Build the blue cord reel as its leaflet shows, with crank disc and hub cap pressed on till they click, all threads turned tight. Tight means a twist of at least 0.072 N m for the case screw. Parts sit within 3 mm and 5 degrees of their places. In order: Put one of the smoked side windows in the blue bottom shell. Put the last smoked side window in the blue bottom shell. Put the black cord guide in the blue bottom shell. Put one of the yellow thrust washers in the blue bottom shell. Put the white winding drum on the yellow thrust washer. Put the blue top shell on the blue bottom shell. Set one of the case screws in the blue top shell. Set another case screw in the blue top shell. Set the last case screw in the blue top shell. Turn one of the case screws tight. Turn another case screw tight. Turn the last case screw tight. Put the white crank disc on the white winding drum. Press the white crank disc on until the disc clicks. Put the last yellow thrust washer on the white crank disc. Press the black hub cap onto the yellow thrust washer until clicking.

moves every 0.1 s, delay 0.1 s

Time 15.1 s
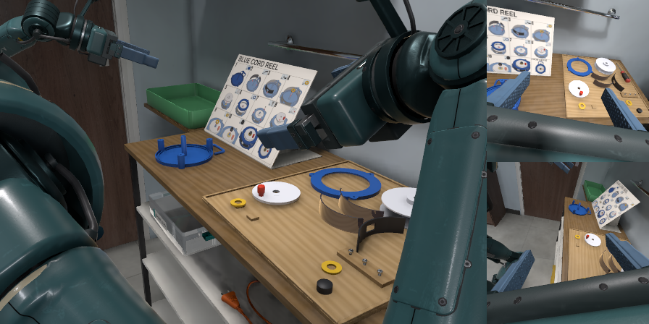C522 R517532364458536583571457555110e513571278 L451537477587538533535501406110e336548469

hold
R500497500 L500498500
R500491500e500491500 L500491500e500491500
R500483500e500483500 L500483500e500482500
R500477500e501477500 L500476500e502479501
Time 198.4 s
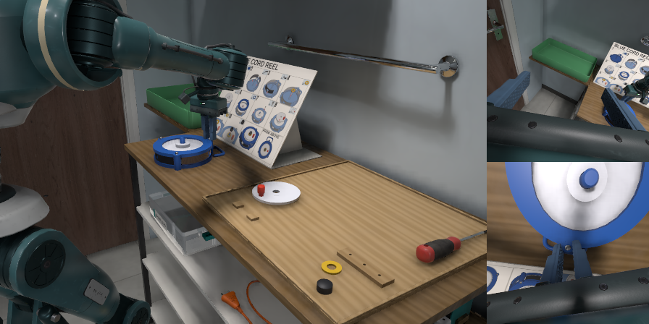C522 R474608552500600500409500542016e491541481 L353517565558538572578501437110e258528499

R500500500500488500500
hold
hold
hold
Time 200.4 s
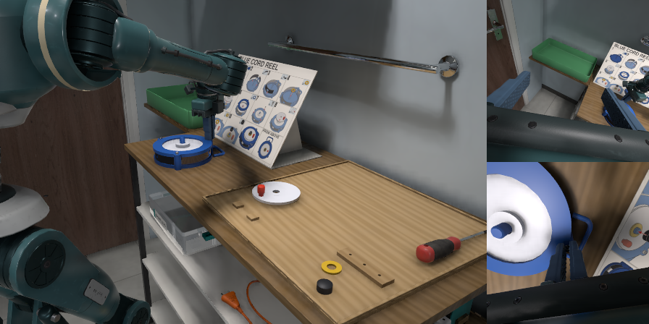C522 R474608552500600500558500581007e490545481 L353517565558538572578501437110e258528499

R500501500501560501500e497509498
R500501500501559501500
R500501500501559501500
R500501500500559501500
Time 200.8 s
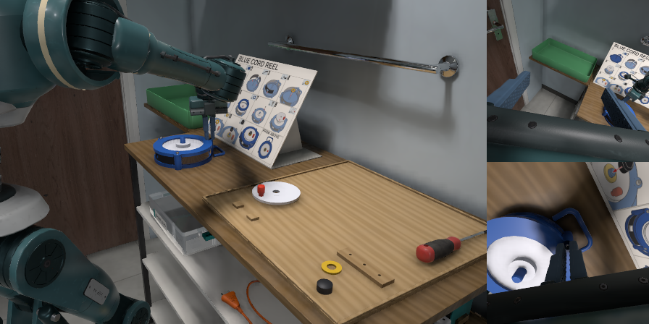C522 R474608552500600500600500508007e489548480 L353517565558538572578501437110e258527499

R500501500500559501500
R500501500500559501500
R500501500501559501500
R500501500501560501500
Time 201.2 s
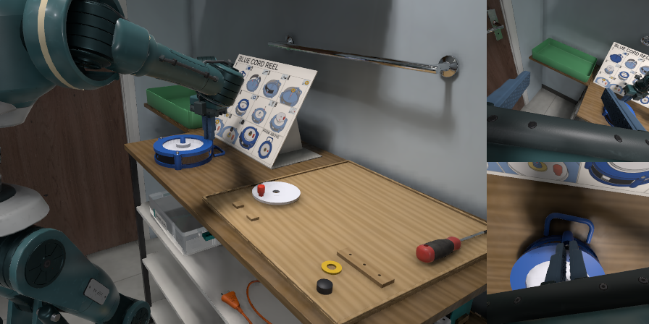C522 R474608553500600500563500423007e487551480 L353517565558538572578501437110e258527499

R500501500501560501500
R500501499500559501500
R500501499500559501500
R499501500500560501500
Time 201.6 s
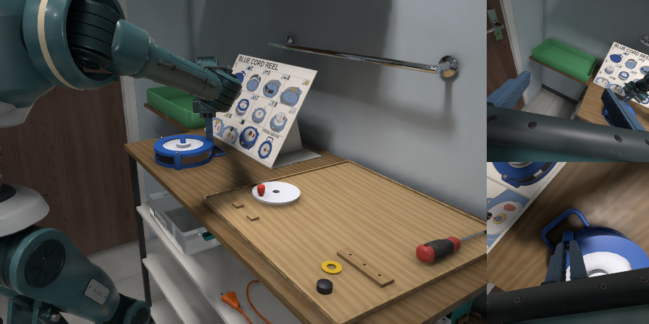C522 R474608552500600500493500400007e486553479 L353517565558538572578501437110e258527499

R499501500501555501500
R500501500501536501500
R500501500
hold
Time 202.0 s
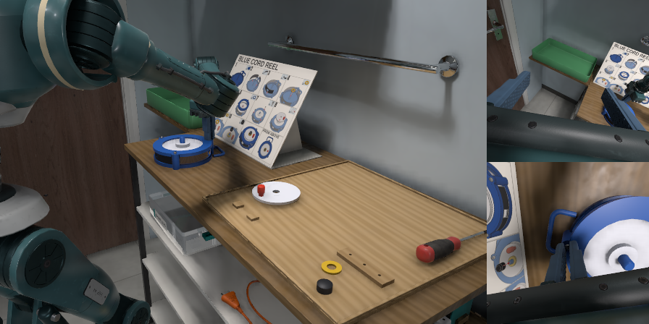C522 R474608552500600500435500424008e484556479 L353517565558538572578501437110e258527499

hold
R500501500500500500511
hold
hold
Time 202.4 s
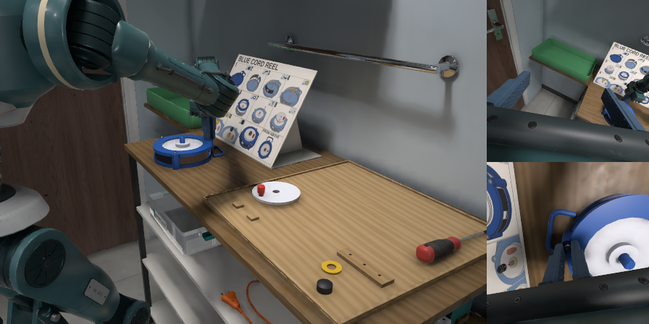C522 R474608552500600500434500424016e484556479 L353517565558538572578501437110e258527499

hold
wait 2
R500498500500492500500
R500495500500482500500
R500491500500472499500
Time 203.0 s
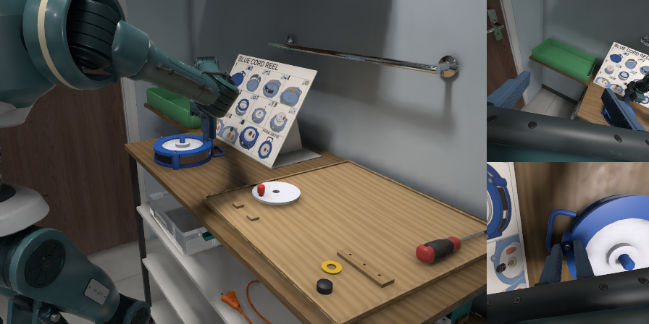C522 R474608552500600500438500422018e485556479 L353517565558538572578501437110e258527499

R500489500499466499500
R500490500499468499500
R500493500500473500500
R499496499500477500500
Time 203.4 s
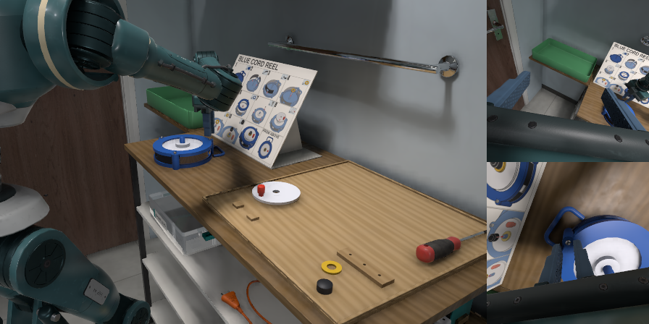C522 R474604552500600500482500402018e487552480 L353517565558538572578501437110e258527499

R499496499500478500500
R498497498500477500500
R498497497500475500500
R497497496500473499500
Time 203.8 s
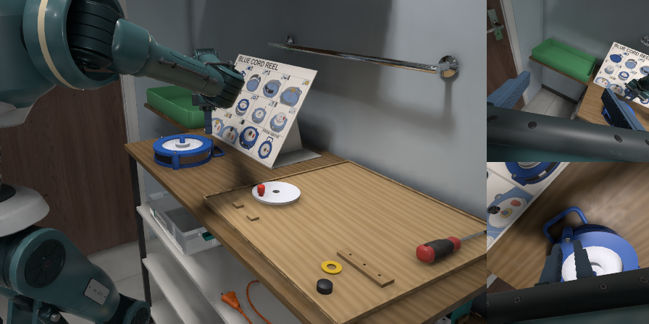C522 R474602552500600500511500401018e488551479 L353517565558538572578501437110e258527499

R496496495500469499500e504499497
R494497491499461499500e505500495
R492498488499454500500
R491499487500450500500
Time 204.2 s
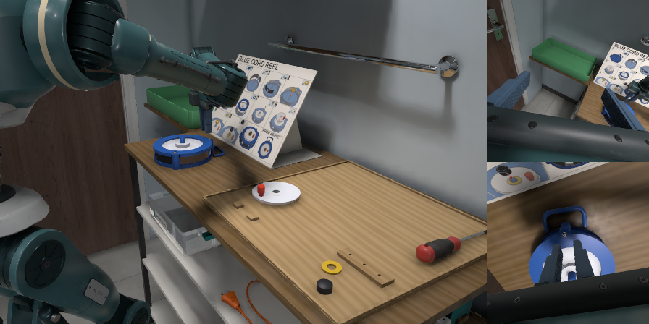C522 R472601548501600500562499422018e491550477 L353517565558538572578501437110e258528499

R490499487500449499500
R490500486500448499500
R490500486499447499500
R491500486499447499500
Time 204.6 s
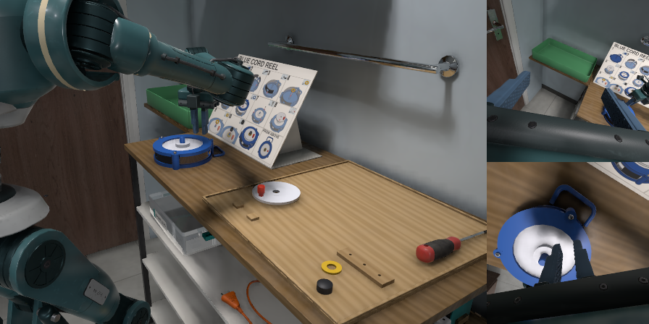C522 R468601544500600501597500476018e494548474 L353517565558538572578501437110e258528499

R490500487499447500500
R490501487500447500500
R491500487500447499500
R491500486500447499500
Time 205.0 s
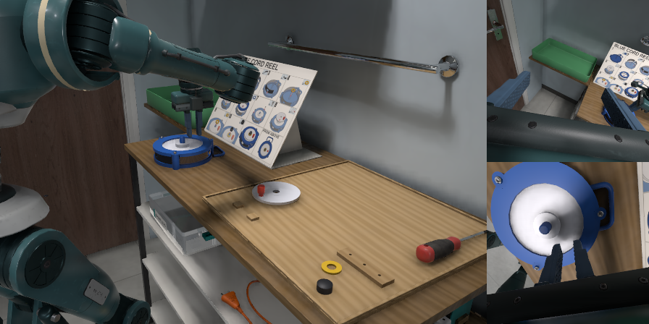C522 R464601537500600500581500559018e497546471 L353517565558538572578501437110e258528499

R490500486499447499500
R490500487499447499500
R490500487500447499500
R491500486500447499500
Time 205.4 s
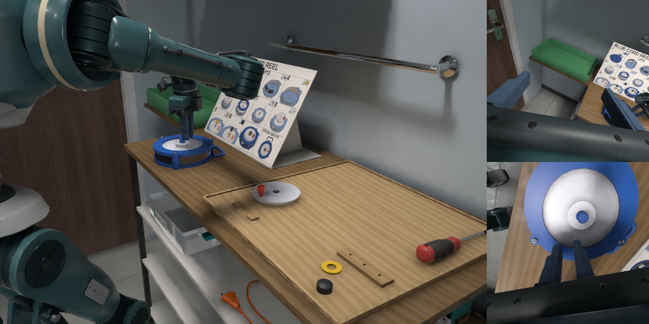C522 R460601532500600500526500597018e499544469 L353517565558538572578501437110e258528499

R491500486499447499500
R491500487499448499500
R491500488500450499500
R492501489500456500500
